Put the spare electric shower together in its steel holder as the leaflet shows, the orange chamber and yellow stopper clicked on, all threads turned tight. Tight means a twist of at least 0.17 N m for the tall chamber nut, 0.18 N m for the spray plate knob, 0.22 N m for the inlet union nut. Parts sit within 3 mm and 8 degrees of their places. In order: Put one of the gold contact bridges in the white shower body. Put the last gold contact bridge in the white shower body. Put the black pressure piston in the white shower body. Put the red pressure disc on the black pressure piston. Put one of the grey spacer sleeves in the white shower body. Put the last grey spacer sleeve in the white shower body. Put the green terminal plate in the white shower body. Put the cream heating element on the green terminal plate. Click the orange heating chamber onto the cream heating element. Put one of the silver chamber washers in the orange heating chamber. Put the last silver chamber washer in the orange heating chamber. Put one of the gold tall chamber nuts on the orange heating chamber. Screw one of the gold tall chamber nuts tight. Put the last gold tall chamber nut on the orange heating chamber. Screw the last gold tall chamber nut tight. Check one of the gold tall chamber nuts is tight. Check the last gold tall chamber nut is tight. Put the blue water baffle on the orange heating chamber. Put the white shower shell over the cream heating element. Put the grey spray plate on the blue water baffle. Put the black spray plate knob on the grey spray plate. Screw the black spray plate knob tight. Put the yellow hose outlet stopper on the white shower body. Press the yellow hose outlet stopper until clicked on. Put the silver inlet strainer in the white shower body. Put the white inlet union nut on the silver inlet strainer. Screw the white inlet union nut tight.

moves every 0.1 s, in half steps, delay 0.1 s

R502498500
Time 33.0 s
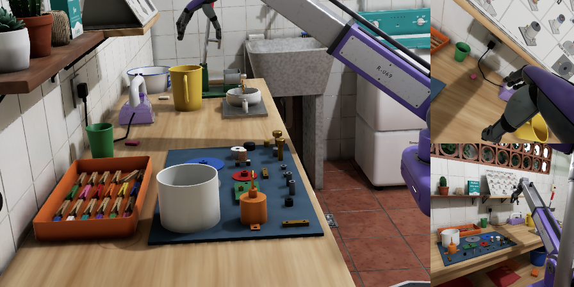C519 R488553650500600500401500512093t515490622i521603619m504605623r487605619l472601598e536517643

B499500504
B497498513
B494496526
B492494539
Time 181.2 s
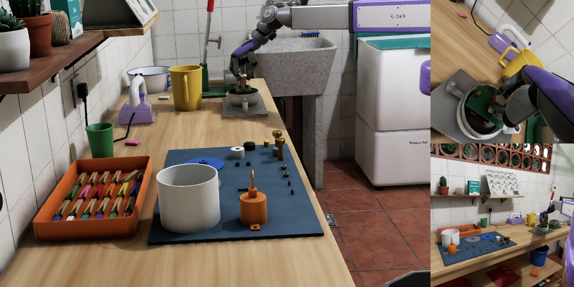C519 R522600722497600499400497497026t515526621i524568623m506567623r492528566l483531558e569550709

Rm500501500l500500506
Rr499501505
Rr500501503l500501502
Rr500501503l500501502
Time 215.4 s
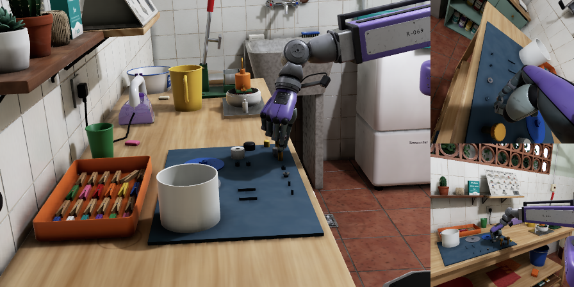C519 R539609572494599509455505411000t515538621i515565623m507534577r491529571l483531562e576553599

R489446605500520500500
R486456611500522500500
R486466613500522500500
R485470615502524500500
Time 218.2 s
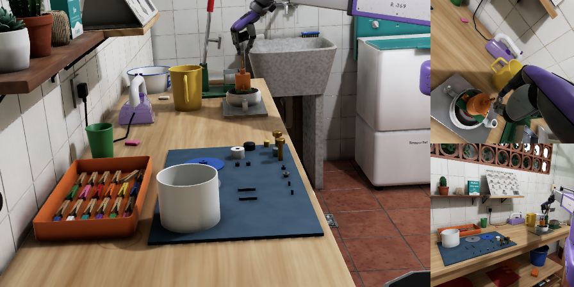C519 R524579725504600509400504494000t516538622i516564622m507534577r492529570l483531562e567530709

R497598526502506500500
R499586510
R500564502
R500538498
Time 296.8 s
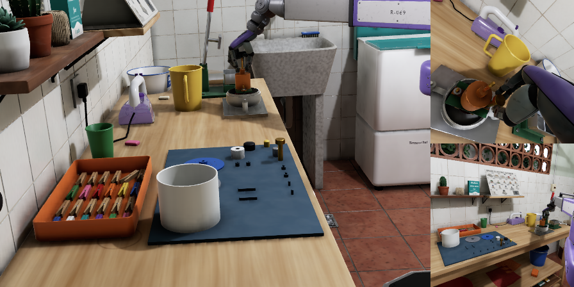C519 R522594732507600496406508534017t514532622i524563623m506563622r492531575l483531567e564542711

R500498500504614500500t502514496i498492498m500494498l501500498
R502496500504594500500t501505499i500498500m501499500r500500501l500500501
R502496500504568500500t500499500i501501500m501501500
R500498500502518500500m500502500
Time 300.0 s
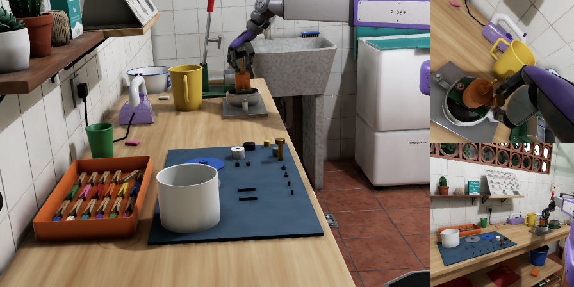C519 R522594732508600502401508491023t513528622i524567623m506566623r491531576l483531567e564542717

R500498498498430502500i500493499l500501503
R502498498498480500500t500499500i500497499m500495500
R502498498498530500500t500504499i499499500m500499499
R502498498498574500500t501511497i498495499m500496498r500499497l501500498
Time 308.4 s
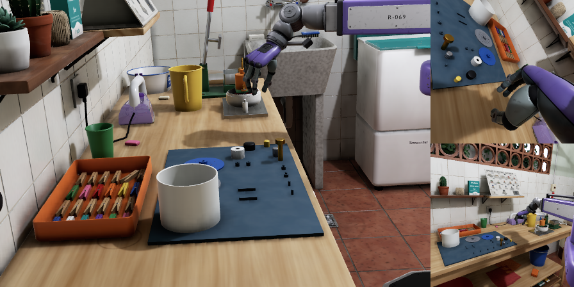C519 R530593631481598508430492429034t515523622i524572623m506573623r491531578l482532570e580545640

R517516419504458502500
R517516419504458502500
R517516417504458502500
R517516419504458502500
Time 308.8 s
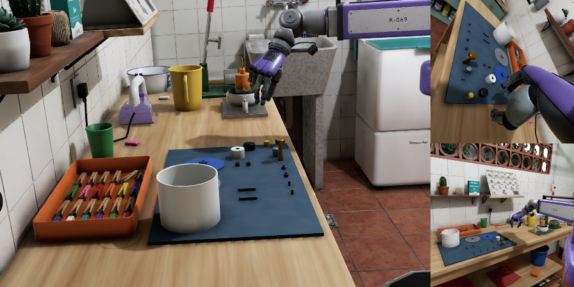C519 R533596615477597506453494412034t515523622i524572623m506573623r491531578l482532570e579547631

R517516419504458502500
R517516419504458502500
R519518420504458502500
R519520420504458502500
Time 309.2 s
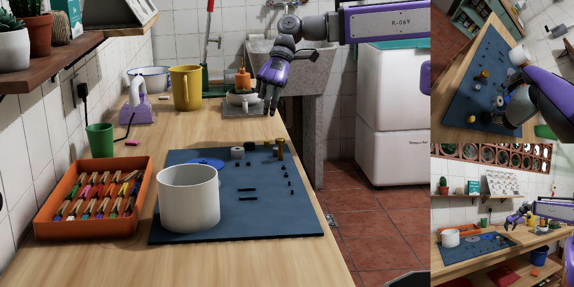C519 R536599599474597502480497402034t515523622i524572623m506573623r491531578l482532570e576550621

R516522425504460500500
R514524431502464500500
R510524449502474500500
R508524467500482502500
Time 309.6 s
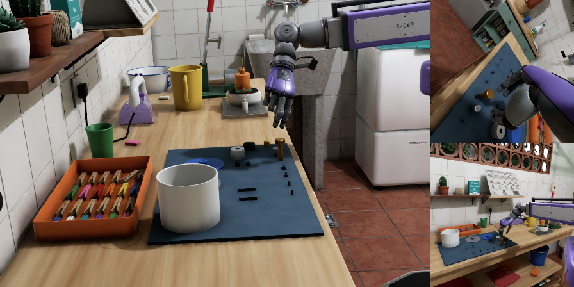C519 R539604584473596498505500400034t515523622i524572623m506573623r491531578l482532570e572553611

R506516485
hold
hold
R500498502
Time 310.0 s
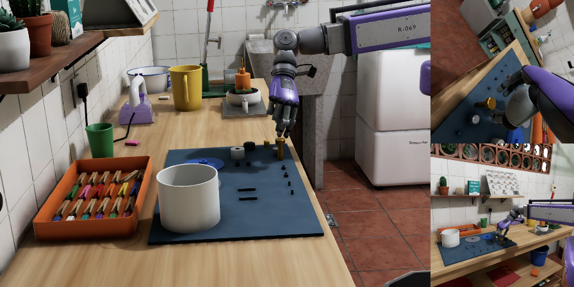C519 R540607581472596497511500401034t515523622i524572623m506573623r491531578l482532570e572555609

hold
hold
hold
R502500504
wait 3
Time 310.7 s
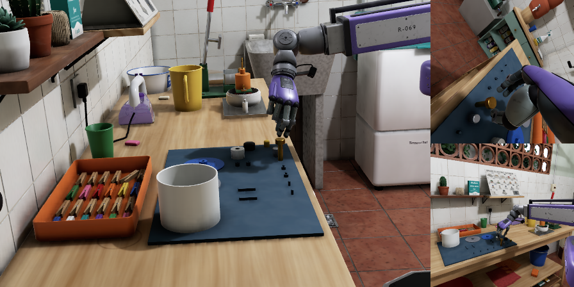C519 R540607581472596497511500401034t515523622i524572623m506573623r491531578l482532570e572555610

R500504500
R498512500
R498516500
R498516500
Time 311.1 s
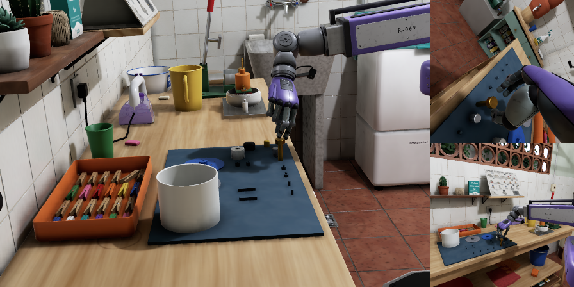C519 R539608581472596497511500401034t515523622i524572623m506573623r491531578l482532570e572556610

R500516500
R500516500
R500514500
R502512500
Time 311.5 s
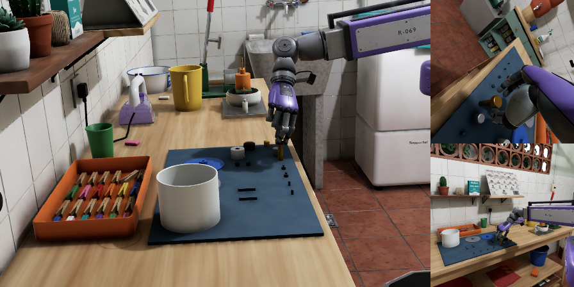C519 R539612581472596497511500401034t515523622i524572623m506573623r491531578l482532570e571559610

R502508502
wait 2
Rt500502500m500499500
Rt500505500i500497500m500496500
hold
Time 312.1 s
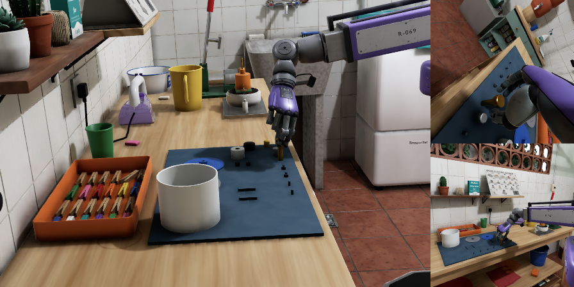C519 R539613581472596497511500401033t515524622i524572623m506572623r491531578l482532570e571560610

Rt500504500m500496500
Rt500504500i500497500m500496500
Rm500496500
Rt500504500i500497500m500496500
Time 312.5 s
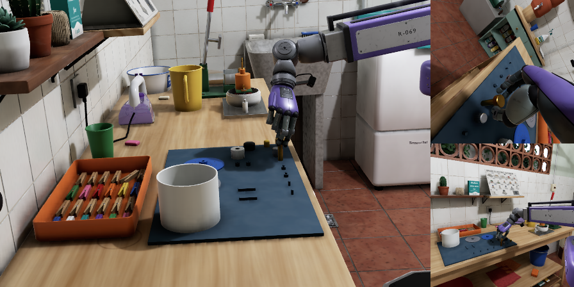C519 R539613581472596497511500401024t515529622i524569623m506567623r491531578l482532570e571560610

Rt500504500i500497500m500496500
Rt500499500i500497500m501500500
Ri500497500m500501500
Ri500496500
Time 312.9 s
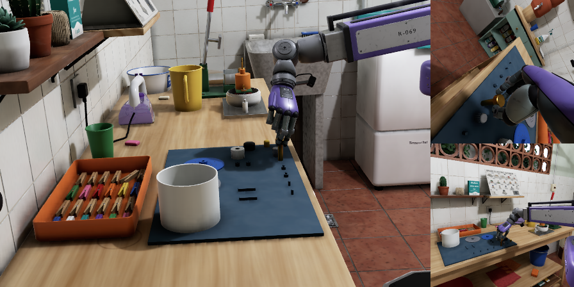C519 R539613581472596497511500401020t515530622i524565623m506565623r491531578l482532570e571560610

Rt501504499i500501500m500498499
Rt501510497i499498499m500495498r500499497l501500499
Rr500499496l502499496
Rt501509497i499495498m500494498r500499496
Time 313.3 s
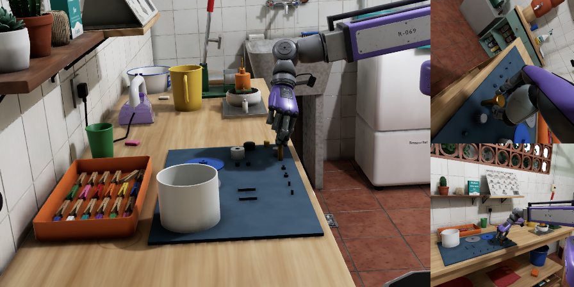C519 R539613581472596497511500401018t515531622i524565623m506564623r492531577l482532569e571560610

Rt501509497r500499496l502499496
Rt501510497r500499496l501499496
Rr500499496l501499496
Ri499495499r500499496l501500496
Rr500499496l501500497
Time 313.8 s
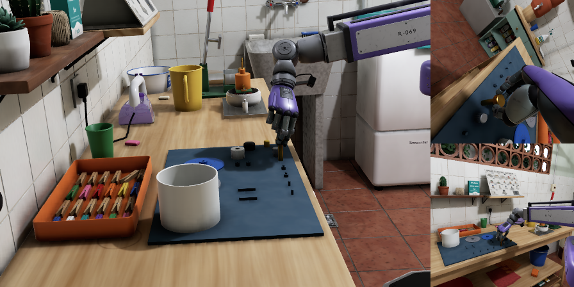C519 R539613581472596497511500401018t515531621i523565622m507564622r492529571l484530562e571560610

R500488500t500511497m499494498r500499496l501500497
R500470502r500499496l500500498
R498456520500504500500t500512496i499494499r500499496
R494452554500510500500m500493498r500500496l500501499
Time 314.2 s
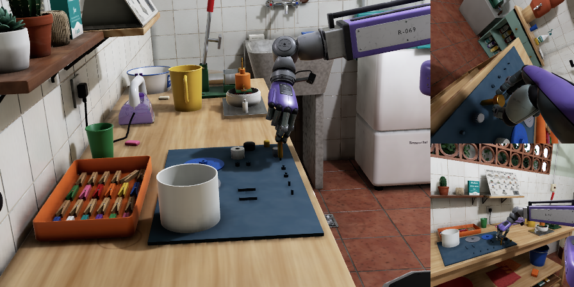C519 R539610582472596497511500401017t515532622i523565622m506564622r492528567l484530558e571558610

R488458587500516500500t501513496i499493499l500501499
R486466607500518500500m500492497
R483474617500520500500r500501497
R483478621502522500500
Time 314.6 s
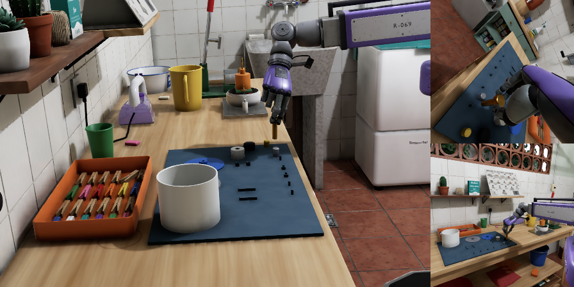C519 R537602602472596500498499400017t514532622i523564623m506564623r492529565l483531557e572551626

R483482621502522500500
R483484621502522498500
R483484621500520500500
R483482621500522500500
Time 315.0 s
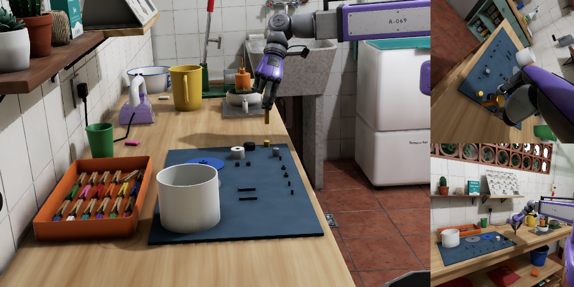C519 R534598626473596504484499401017t514532622i523564623m506564623r492529564l483531556e572548644

R483482621502522500500
R483484619502522500500
R483484623502522500500
R483484621502522500500
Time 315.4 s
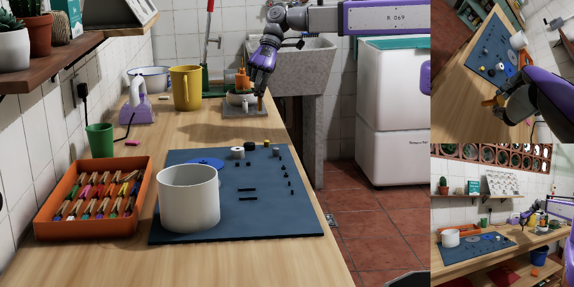C519 R531596647473596507471499404017t514532622i523564623m506564623r492529564l483531556e571546657

R481482621502522500500
R481482619502522500500
R481482621500522500500
R483484619500522500500
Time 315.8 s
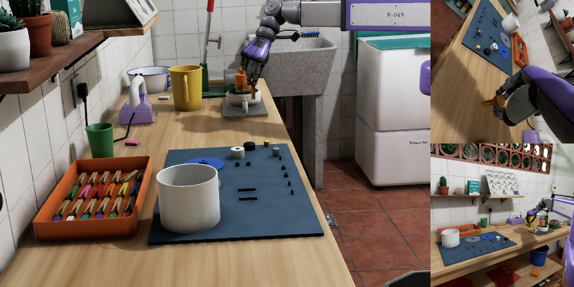C519 R528592671475596511458499409017t514532622i523564623m506564623r492529564l483531556e570544676

R483484621502522500500
R483484621502522500500
R483486617502520500500
R484488611502520500500
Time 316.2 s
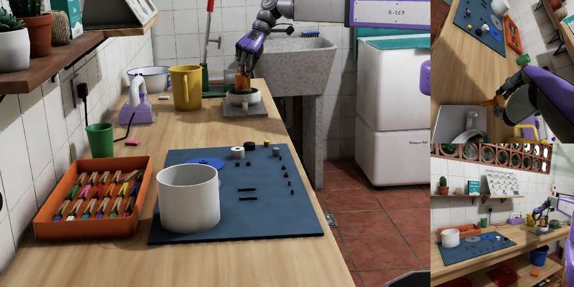C519 R525589698477596514444499417017t514532622i523564623m506564623r492529564l483531556e568541699

R486494589502516500500
R491500563502512500500
R494504536502508500500
R498502514
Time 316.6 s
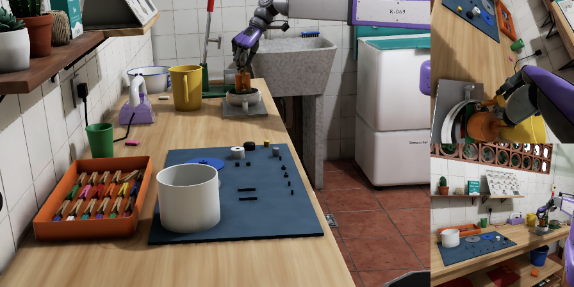C519 R523589712479596516437499423017t514532622i523564623m506564623r492529564l483531556e566541710

hold
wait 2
R500498498
hold
R500498496
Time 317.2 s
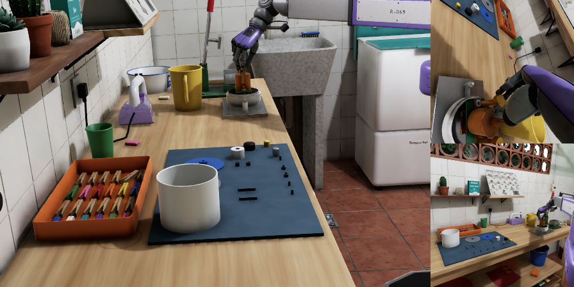C519 R523589712479596517436500423017t514532622i523564623m506564623r492529564l483531556e566541710

R499498494
hold
hold
hold
R500498500498500500500
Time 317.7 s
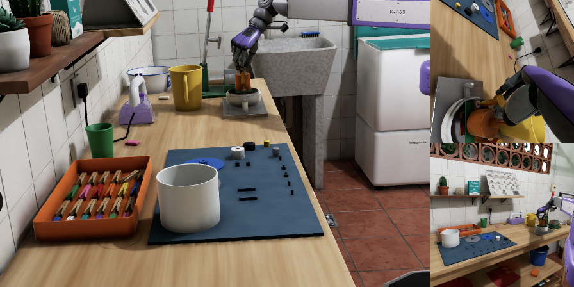C519 R522590712479596517436500423017t514532622i523564623m506564623r492529564l483531556e566541710

R500500500496500498500
R500506500496500498500t500513495i500494498
R502512498496500498500
R502516498
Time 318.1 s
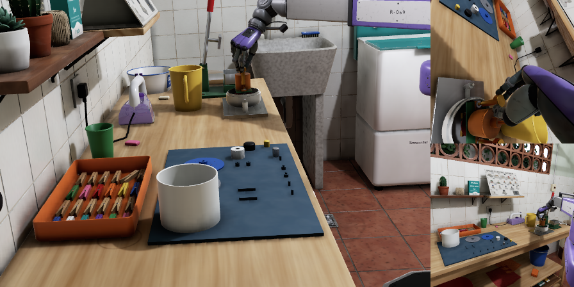C519 R522591712480597515436499423017t514532622i524564623m506564623r492529564l483531556e565541711

R500516498
hold
R500502498
hold
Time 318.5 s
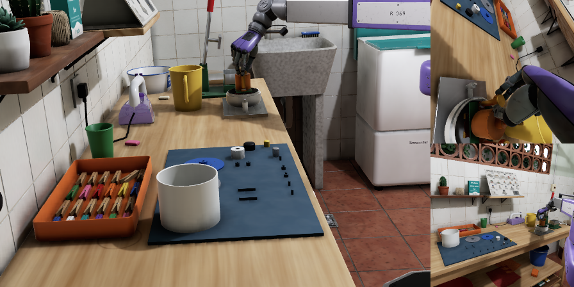C519 R522593712480597514436498423017t514532621i524564622m506563622r492529564l483531556e565544711

hold
R500500498500522500500t501515495i499493499m500492497
R498500498500546500500t501516495
R498500496502578500500
R496500496502600498500i498493498
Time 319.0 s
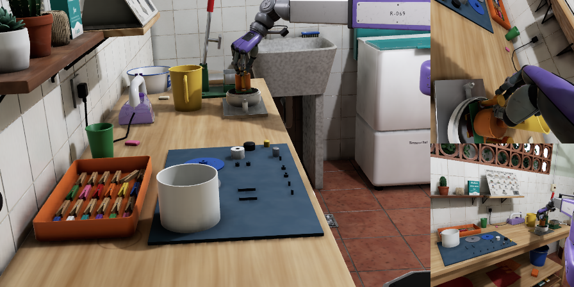C519 R522593712486597519418499443016t514532622i525564623m506563622r492529564l483531556e569544704

R496500496502614500500
R496500498502616500500
R496500498502616500500
R496500500502614500500t502512496i499494499m500493498
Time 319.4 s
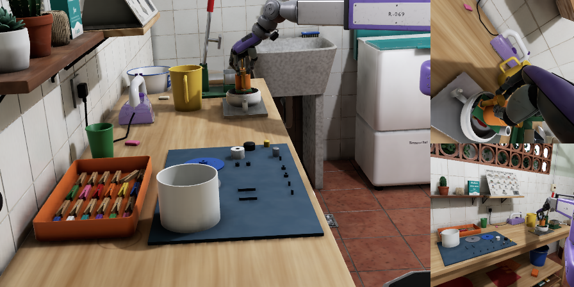C519 R522593712501597523400500507016t513532622i524564622m506564623r492529564l483531556e570544689

R496500500504594500500t501504499i500498500m500498499r500500499
R498500500504566500500t500499500i500500499m500500499r499500500l499500500
R500500500504520500500i500501500m500501500r499500500l499500500
R502500500502476498500t500499500r501500500l501500500
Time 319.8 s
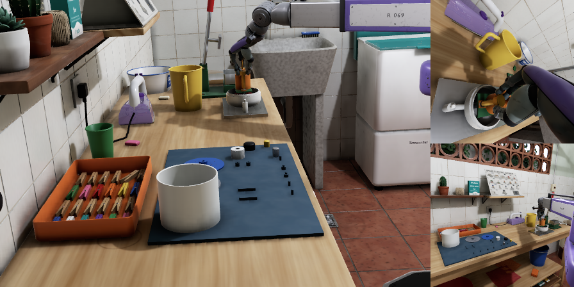C519 R522593712513597520420499560019t513530622i524564622m506565622r492529564l482531556e562544675

R504500498501436494500i500501500m500501500r501500500l501500500
R504498498501410492500i500501500
R502496498501398490500
R502496498503396492500
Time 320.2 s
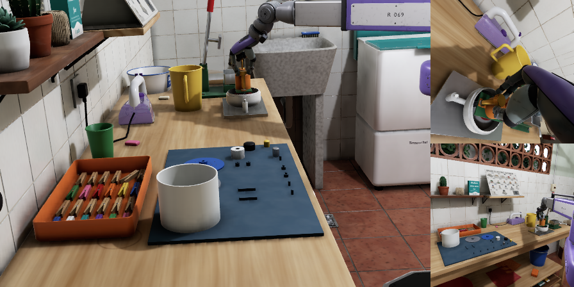C519 R522593711506596526401503510021t513530622i524566623m506566623r493529564l483531556e568543684

R502496500503396494500
R504496500502396496500i500499500
R504496500500394498500i500498500
R504498500498398500500t501500499i500498500
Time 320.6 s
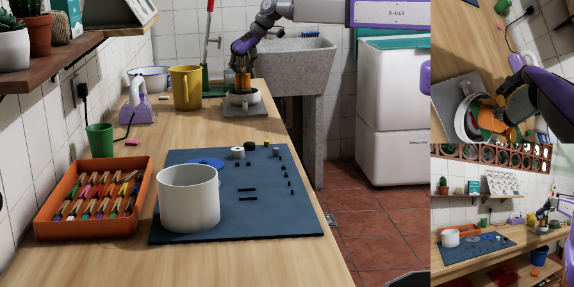C519 R522593711490596528417508444022t513529622i524565623m506566622r493529564l483531556e567542700

R504498502498414500500
R502498500498436500500
R500498500498464500500t500501500
R500498500498484498500
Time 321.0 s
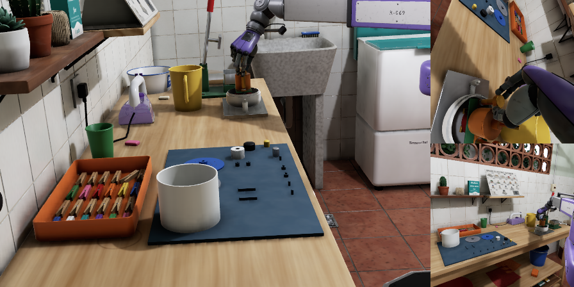C519 R522593712479596520451507413022t514528621i524564623m506566622r493529564l483531556e562542710

Rt500502500
hold
Rt499502500i499499500
Rt501500500i499501500m500498500r498502514l499501515
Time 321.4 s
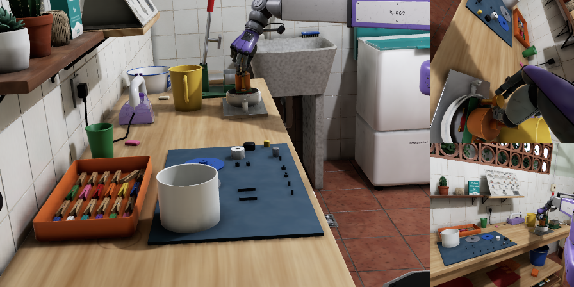C519 R522593712479596519452507412021t514529622i524565623m506566622r493529564l483531556e561542711

Rm500496500
R500498496
Rt501500500m500496500
Rt501504499i500499500m500499500l501501501
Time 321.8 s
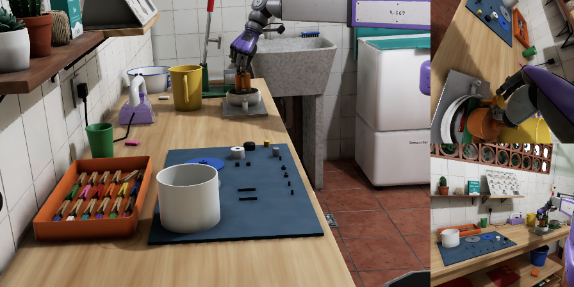C519 R522593711479596519452507412021t514528622i524566623m506562623r491531579l481532570e561542711

Rt501509498i500497500m500498499r500499497l501500498
Rt501510497i500497499r501499496l502499496
R502498498i500497500m500497499r501499496
R500498498500510500500t501511497i499496499m500496498r500499496l502500496
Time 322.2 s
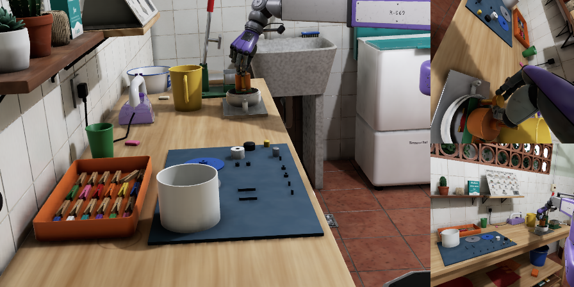C519 R522593712479596519452507412018t514530621i524564623m506563623r492530576l483531567e561542711

R500498496500530500500t502512497i499495499m500494498r500499496l502499496
R498498496502556500500r500499496l501499496
R498498496502580500500t502513496i499495499r500499496l501499496
R496498496502596500500t503515495i499494498m499493497r500499496
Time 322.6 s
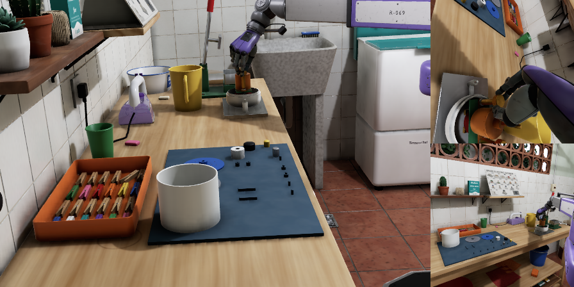C519 R522593712487596525426508433017t514531622i524564623m507562623r492529571l484530562e565542704

R496498496502604502500t503517494i499493498m499492497r500499496l500500498
R496498498502606502500i499492498m499491496r500499496l500500498
R496498498502604502500t503517494r500499496
R496498500502604500500r500500496l500501499
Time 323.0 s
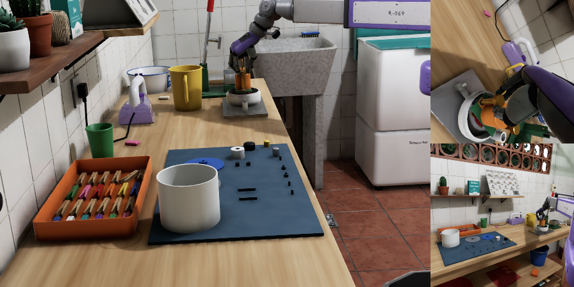C519 R522593712506596527400507497017t514531621i524564623m505562622r492528568l484530558e566542688

R496498500502604500500
R496498500502594500500t501508497i499496499m500496498r500500499
R496498500504576500500t499500500i500499500m501500500r500500501l500499501
R498498500504538500500t500499500i500501500m500501500
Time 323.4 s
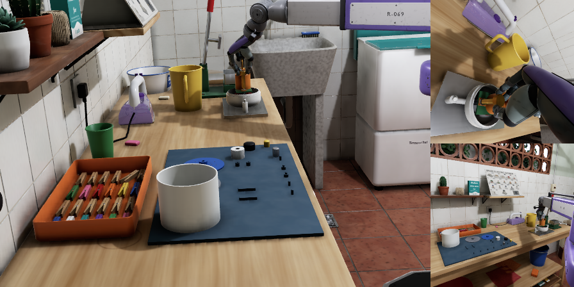C519 R522593712521596518417507555018t514530622i524564623m506563622r492528566l483530558e558542677

R500498498502494500500r500500501
R502498496500452498500t501500500i500502500m499501500
R504498496500420498500i500501500
R506498499500404500500
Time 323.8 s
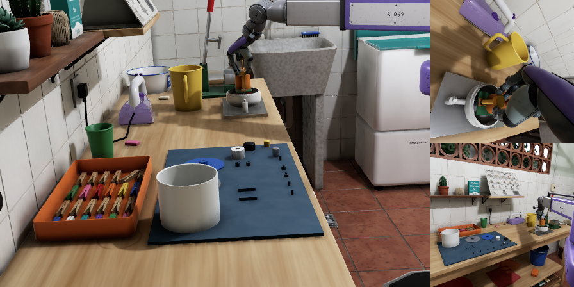C519 R522593711517596523407508535021t514529622i524566623m505564623r492528568l483530558e561542680

R506498499500396502500i500499500
R506498499498396502500
R506498501498396502500
R506498503498396502500
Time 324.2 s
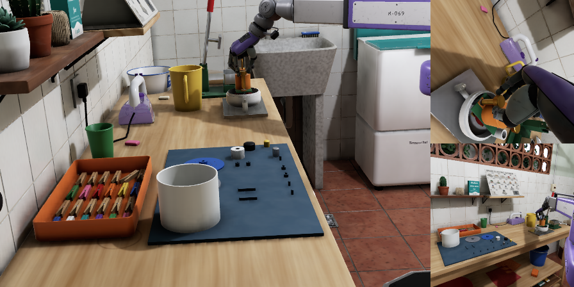C519 R522593711500596529403508475021t514529622i524565623m505565623r492528568l483530558e567542689

R504498502498394500500
R504498500498406500500t501500500i500498500m501497500r499503510l499503512
R502498500498424500500i500496500m501496500
R502498500m501496500r499503508
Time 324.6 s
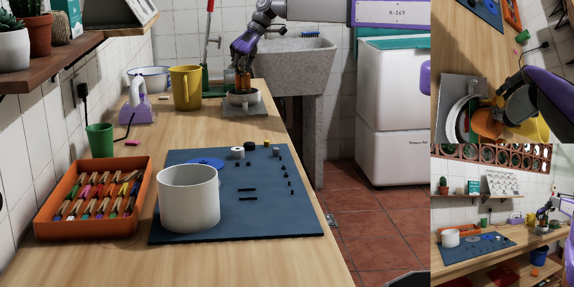C519 R522593711481596522443507418020t515528622i524564623m506563623r492530576l482531567e563542708

R500500500498504500500i500496499m501501500
R500500498498548500500t500506498i499499499m500499499
R498500498500580500500t501513496i499496499m500495498r500499496l501500498
R498498498500596498500t502517495i498493499m499491497l502499496
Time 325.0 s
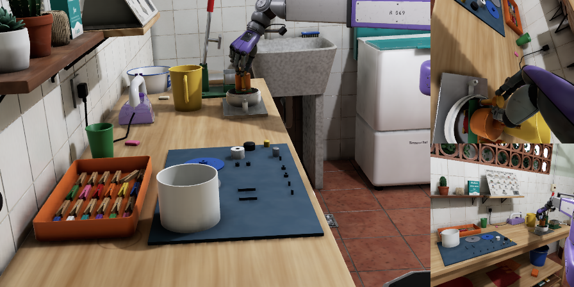C519 R522593712487596525426507433018t515530621i524563623m506563623r491531578l482532569e565542704

R496498498502602500500t503517495i499491498m499490496r500499496
R496498498502604500500i498490498r500499496l502499496
R496498500502606500500m500490496r500499496l501499496
R496498500502604500500t502516494r500499496l501499496
